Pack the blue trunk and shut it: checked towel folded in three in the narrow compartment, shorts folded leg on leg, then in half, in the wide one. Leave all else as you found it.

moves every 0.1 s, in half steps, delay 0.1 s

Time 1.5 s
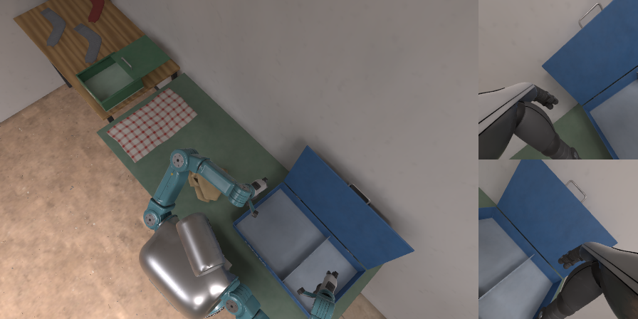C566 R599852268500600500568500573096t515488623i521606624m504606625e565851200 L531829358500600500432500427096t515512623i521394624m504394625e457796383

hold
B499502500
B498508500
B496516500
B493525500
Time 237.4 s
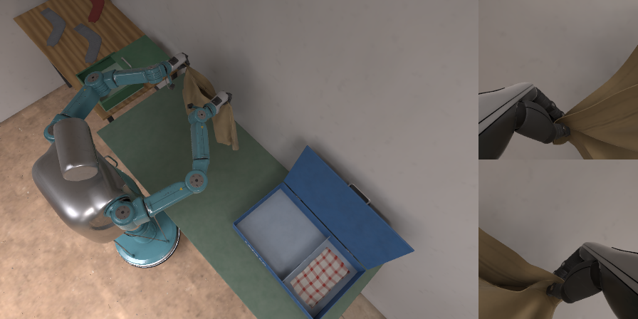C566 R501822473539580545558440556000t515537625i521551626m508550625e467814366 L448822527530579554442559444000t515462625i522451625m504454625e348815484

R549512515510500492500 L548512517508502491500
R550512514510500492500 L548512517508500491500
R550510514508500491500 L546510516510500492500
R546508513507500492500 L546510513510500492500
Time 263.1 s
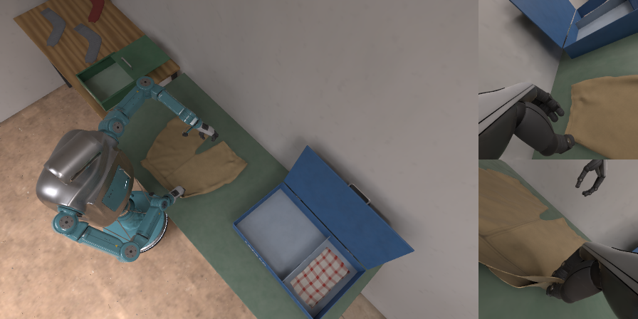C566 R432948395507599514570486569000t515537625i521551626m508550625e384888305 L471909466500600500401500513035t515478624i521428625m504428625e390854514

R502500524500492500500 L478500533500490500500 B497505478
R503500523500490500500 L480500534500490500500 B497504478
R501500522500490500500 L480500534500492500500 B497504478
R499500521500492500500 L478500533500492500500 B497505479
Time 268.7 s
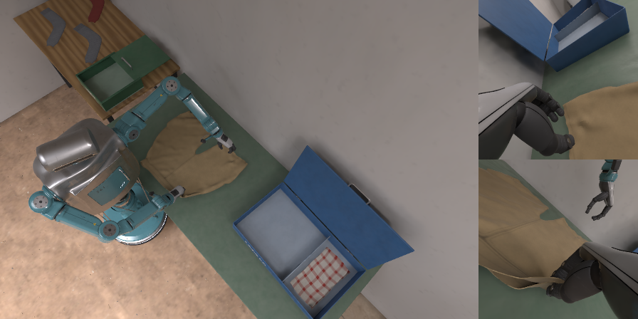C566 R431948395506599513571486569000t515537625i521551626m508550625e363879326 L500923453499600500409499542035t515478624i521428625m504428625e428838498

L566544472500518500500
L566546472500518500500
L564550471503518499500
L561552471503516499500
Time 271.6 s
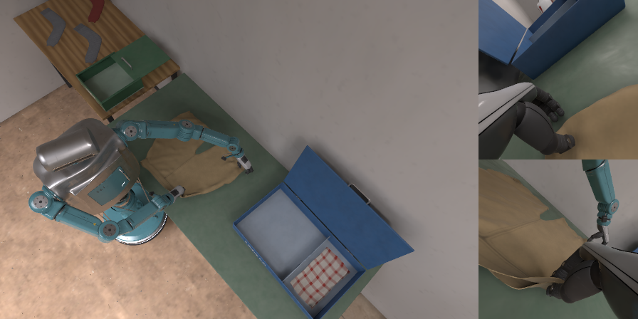C566 R431948395506599513571486569000t515537625i521551626m508550625e363879326 L525953437498600501419497559036t515479625i521428625m504428625e441881463

hold
Lt500493499i500505500m500504500
hold
Li500505500m500504500
Lt500495500i500505500m500504500
L500504500i500505500m500504500
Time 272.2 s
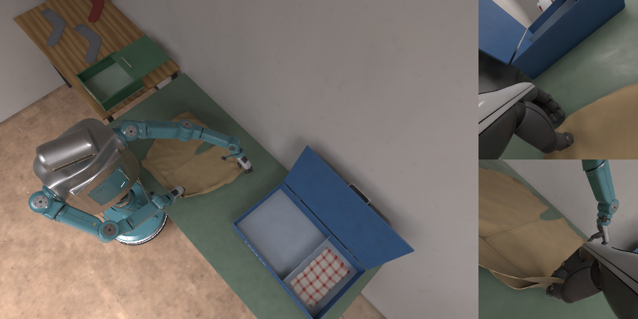C566 R431948395506599513571486569000t515537625i521551626m508550625e363879326 L525953437498600501419497559026t515474624i521433625m504432625e441882463

Lt500496500i500505500m500504500
Lt500495500i500505500m500505500
Lt500494500i500505500m500504500
Li500505500m500505500
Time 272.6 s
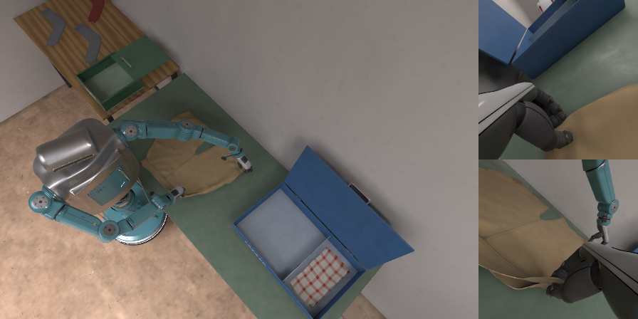C566 R431948395506599513571486569000t515537625i521551626m508550625e363879326 L525953437498600501419497559018t515472625i521439626m504437625e441881463

Lt500493499i500506500m500505500
Lt500497499i500506499m500505500
Li500507499m500505500
Li500507499m500505500
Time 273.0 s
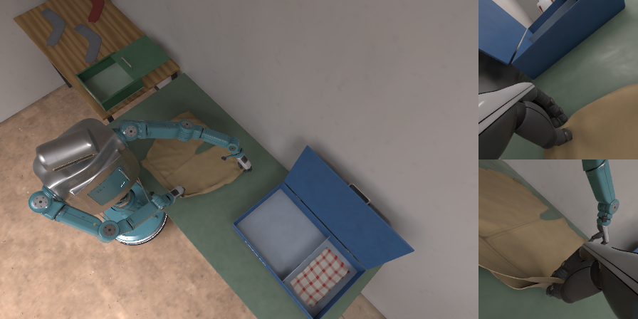C566 R431948395506599513571486569000t515537625i521551626m508550625e363879326 L525953437498600501419497559011t515469625i521444626m504443625e441881463

Lm500505500
Li499507499m500505500
Li499506499m500505500
Lm500505500
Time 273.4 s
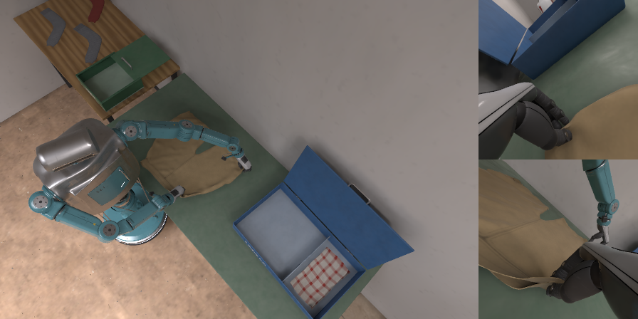C566 R431948395506599513571486569000t515537625i521551626m508550625e363879326 L525953437498600501419497559006t515470625i521449626m504449626e441882463

Lt501491498i499505498m500502499
Lt502479494i499511496m500505497
Lt504468488i498516492m501508495
Lt504467486i498518490m501509495
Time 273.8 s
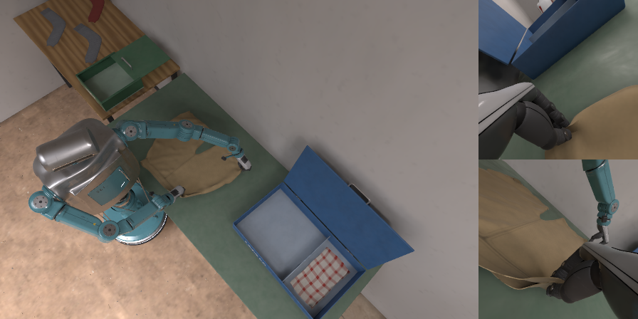C566 R431948395506599513571486569000t515537625i521551626m508550625e363879326 L525953437498600501419497559000t515467624i521453625m504453624e441882463

Lt504468486
Li497520489
Li497521489
Lm499509495
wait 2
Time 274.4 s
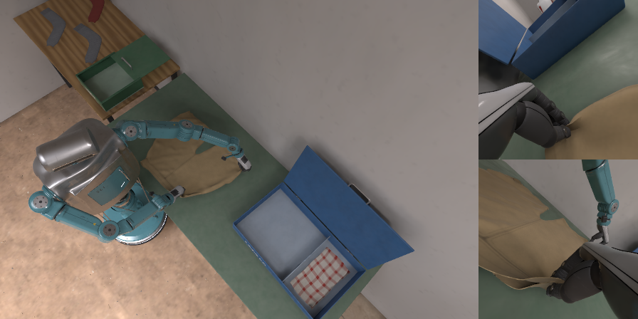C566 R431948395506599513571486569000t515537625i521551626m508550625e363879326 L525953437498600501419497559000t515465624i521452625m506453624e441882463

hold
hold
Lt504468486
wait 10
L497496505
L492488509
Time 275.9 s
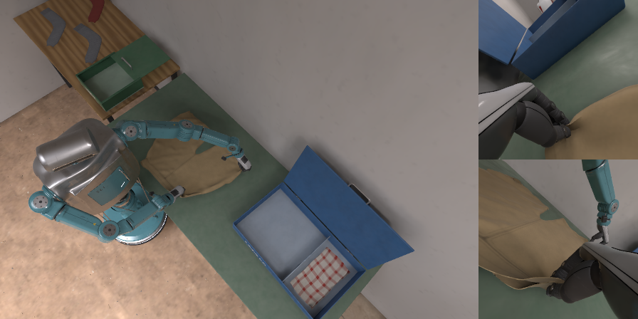C566 R431948395506599513571486569000t515537625i521551626m508550625e363879326 L525952437498600501419497559000t516465624i522452625m505454624e441881464

L487478513
L484470516499502497500
L482468515
L483472513500502500500
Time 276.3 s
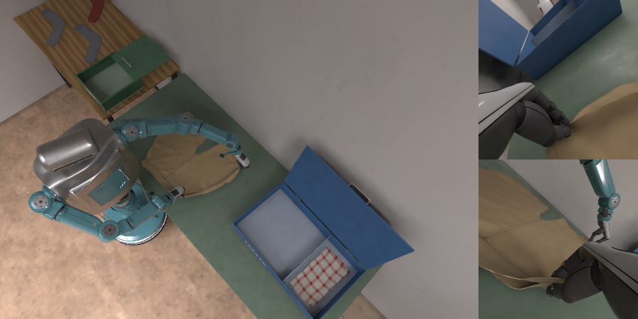C566 R431948395506599513571486569000t515537625i521551626m508550625e363879326 L522947440499600501420498560000t516465624i522451625m505454624e438879475

L489478510
L493484508
L495492504
hold
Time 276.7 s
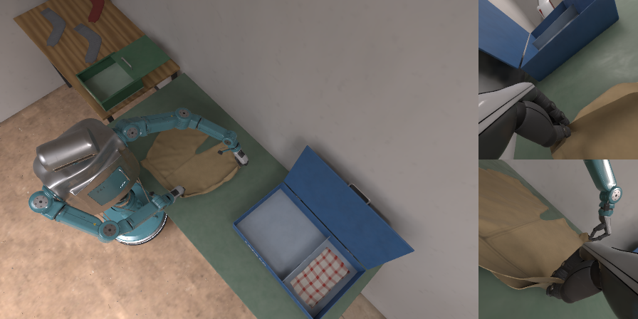C566 R431948395506599513571486569000t515537625i521551626m508550625e363879326 L520943442499600502420498560000t516465624i522451625m505454624e437876479

hold
hold
R496496502 L493490508498500499500e496484519
R494490506500498500500e496504495 L484480516497502498500
R489482510500496500500e491510495 L473470526498502496500
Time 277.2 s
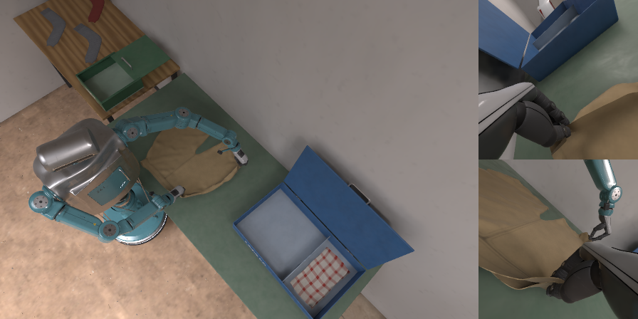C566 R431948395506599513571486570000t515537625i521551626m508550625e363879325 L519942443499600501420499560000t516465624i522451625m505454624e436873483

R486480512499496502500e491514495 L466464529498502496500
R485476514499496502500e491514495 L463458531496502495500
R485478514499496502500e490516497 L463458531495502497500
R486476512500496500500e491514499 L464458530495502497500
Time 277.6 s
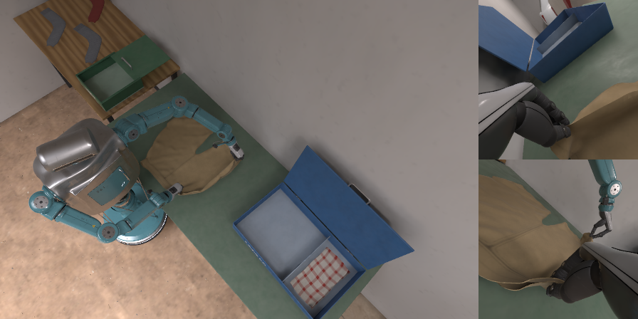C566 R428943398505599513568487572000t515537625i521551626m508550625e361882324 L512934449503600498421503561000t516465624i522451625m505454624e431859495

R485476514500494500500e490516501 L463460527496502495500
R485476514499494502500e492514502 L464460530496500495500m500509495
R484476516499496502500e497506501 L464460532496500495500
R484474516497496501500 L465458535494500494500
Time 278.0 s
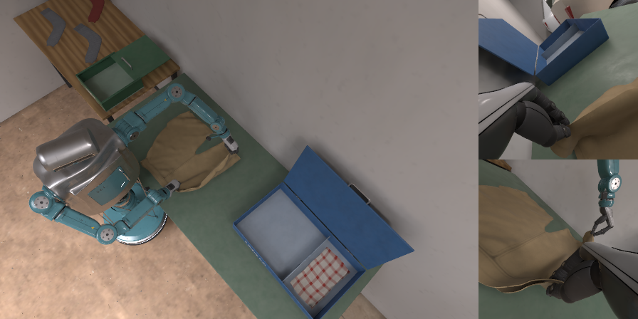C566 R425938401504599513566488574000t515537625i521551626m508550625e359884324 L504925456506600496422508562000t516465624i522451625m505454624e428837498

R484476516497494501500 L463458534493500496500e453466532
R484476516499492502500 L462460533495498497500e446476536
R481474517499494502500 L463462531496500495500e444486536
R480474518497494501500 L463462531496500495500e443490533
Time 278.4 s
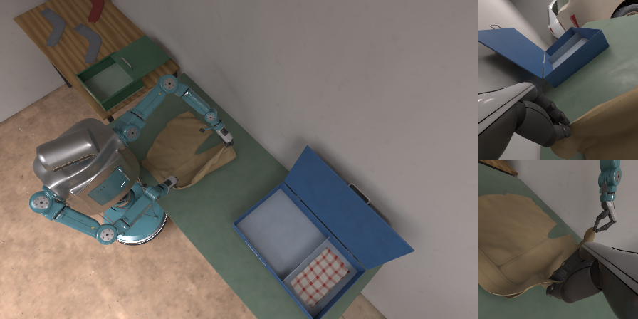C566 R421933404503599512563489577000t515537625i521551626m508550625e360882324 L497917463511599492422513561000t516465624i522451625m505454624e417832505

R482474519497494501500 L463462531496500495500e438494533
R483474518497494501500 L465462531496500495500e438500530
R484476516497494501500 L470466527496500495500e442504526
R487482511497494501500 L476474521497500498500e458500517
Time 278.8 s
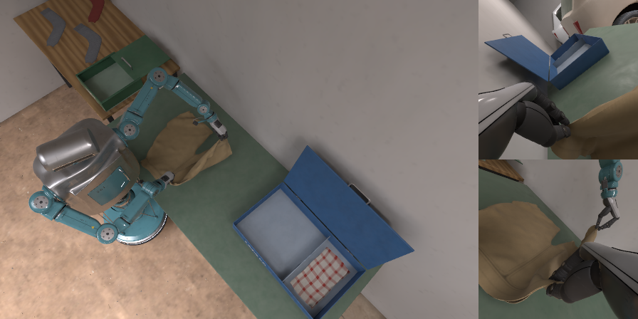C566 R417928408502599510559491580000t515537625i521551626m508550625e362879325 L489908469515598489422519560000t516465624i522451625m505454624e404831512

R490486508 L482482515497500498500
hold
L499496502
hold
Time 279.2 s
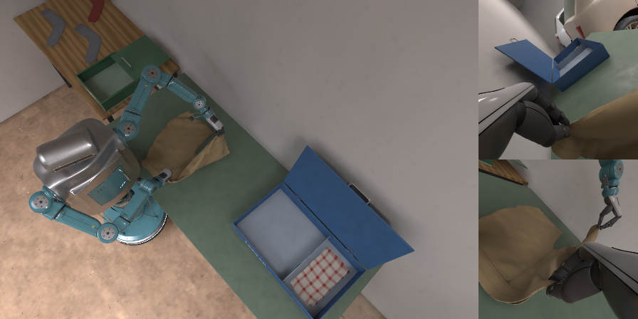C566 R416925410502600509558491581000t515537625i521551626m508550625e362879325 L486905472516598487423521560000t516464624i522451625m505454624e400831513

hold
hold
hold
hold
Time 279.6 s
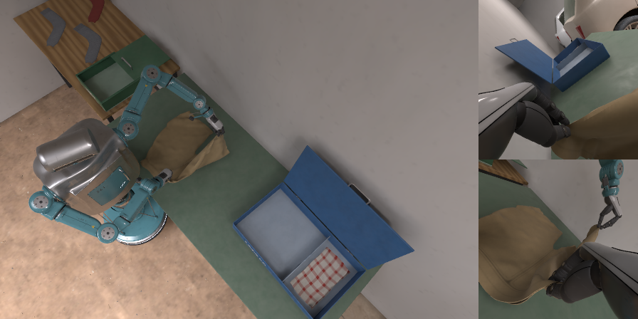C566 R416925410502600509558491581000t515537625i521551626m508550625e362879325 L486905472516598487423521560000t516464624i522451625m505454624e401831513

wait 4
L501500498
R499500497 L503500495500502500500 B500500502
R500500496 L504498493 B500500503
R501500494500502500500 L504498489500502500500 B499500505
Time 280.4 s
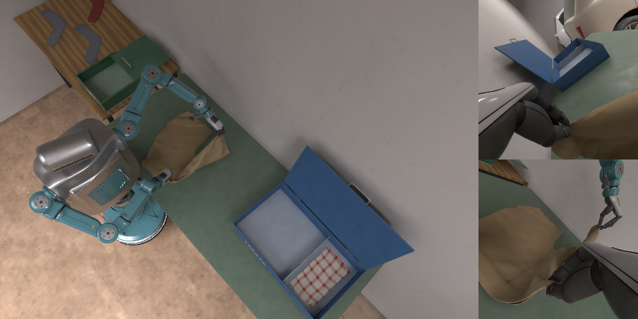C566 R416925410502600509557492582000t515537625i521551626m508550625e363879325 L487905472516598487423521560000t516464624i522451625m505454624e401831513

R501498491 L505500487500502500500 B499500506
R500498488500504500500 L507500484500504500500 B499500507
R503500488 L510500480 B499500508
R504502486500504500500 L510500476500504500500 B499500509
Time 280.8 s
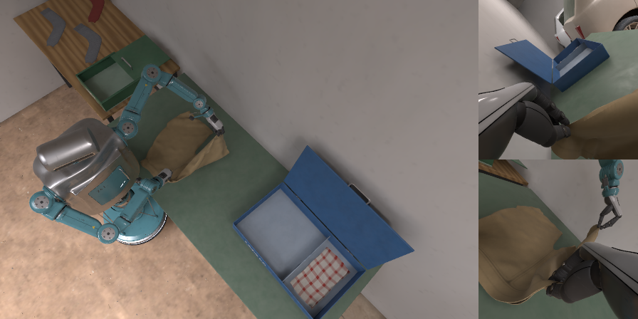C566 R416925410502600509557491581000t515537625i521551626m508550625e363879324 L486905472516598487423521560000t516464624i522451625m505454624e401831514

R502500485500504500500 L511500474500504500500 B499500510
R501500482500504500500 L515498471501504498500 B499500512
R502500480500506500500 L514500469500506500500 B499500513
R502500480500506500500 L514500464500506500500 B498500514
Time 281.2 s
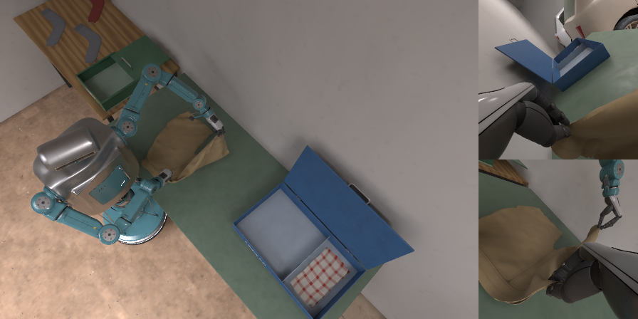C566 R416925409502600509557491581000t515537625i521551626m508550625e365879323 L486905472516598487423521560000t516464624i522451625m505454624e401831515

R502500480500506500500 L517500464500506500500 B498500514
R503498476500506500500 L516500461500508500500 B498500516
R504498474500506500500 L518500457500508500500 B498501517
R504500474500508500500 L521500457500506500500 B498501518
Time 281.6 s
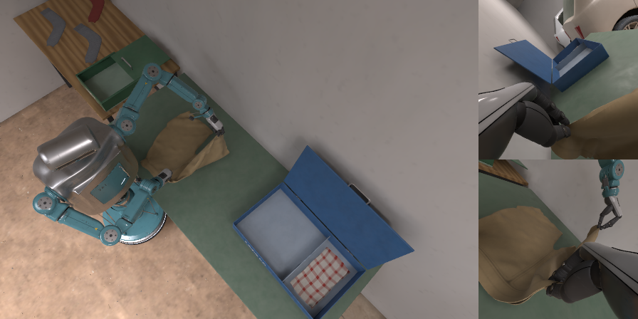C566 R416925409502600509557491582000t515537625i521551626m508550625e366879322 L486905471516598487423520561000t516464624i522451625m505454624e401832517

R504500474500508500500 L521500457498506499500 B498500518
R505500473499508502500 L521498452498508499500 B498500519
R504500470500508500500 L522498448500510500500e534512485 B497500520
R504500470500508500500 L523500449500510500500e538512483 B497500521
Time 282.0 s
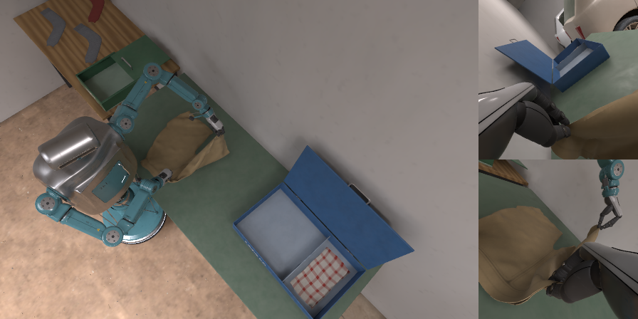C566 R416925410502600509557491581000t515537625i521551626m508550625e369880321 L487905471516598487423521561000t516464624i522451625m505454624e401835520

R502500469500510500500 L522500448500508500500e534520485 B498500521
R503500467498510499500 L524498444501508498500 B498500522
R506500466499510502500 L525500443501510498500 B497500523
R505500468499508502500 L525500443500510500500 B497500523
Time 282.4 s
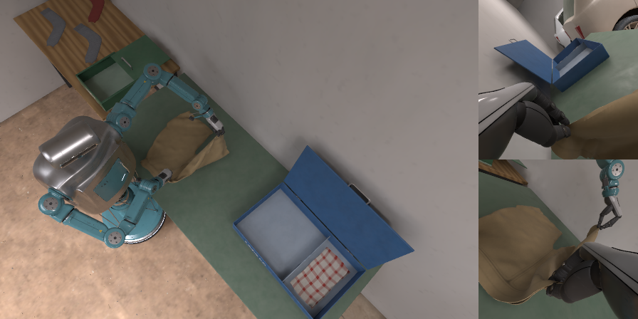C566 R416925409502600509558491581000t515537625i521551626m508550625e371880319 L486905471516598487423521561000t516464624i522451625m505454624e399841523

R503500467500510500500 L525500443498510499500 B497500523
R504500465500510500500 L528500442498510499500 B497500524
R505500464500510500500 L528498442500510500500 B497500524
R504498465500510500500 L528498442500508500500 B497501524
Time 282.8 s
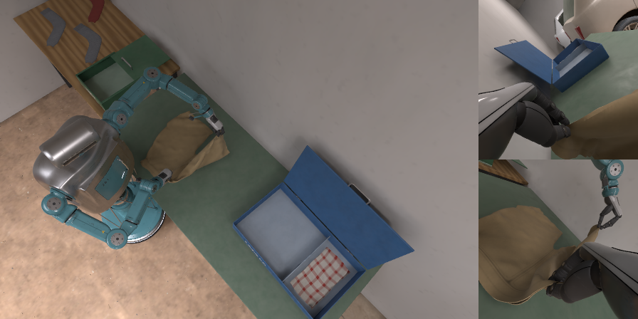C566 R416925410502600509558491581000t515537625i521551626m508550625e374880318 L486905472516598487423521561000t516464624i522451625m505454624e397854525

R504500465500510500500 L527500439500508500500 B497501524
R505500464500510500500 L527500439500510500500 B498500525
R505500464500510500500 L527500439501510498500 B498500525
R505500464500510500500 L527500439501510498500 B497500524
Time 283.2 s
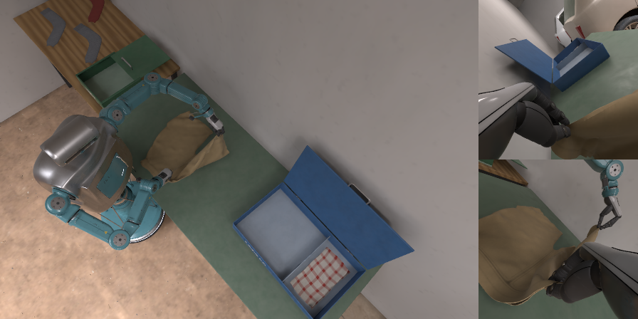C566 R416925410502600509557491581000t515537625i521551626m508550625e377881317 L487905472516598487423521560000t516464624i522451625m505454624e396864524

R504500465499510502500 L526500441500510500500 B497500524
R504500465499510502500e489492472 L524498440500510500500 B497500524
R504500465500510500500 L527500439500510500500 B497500524
R504500465498510499500 L526500441500510500500 B497500523
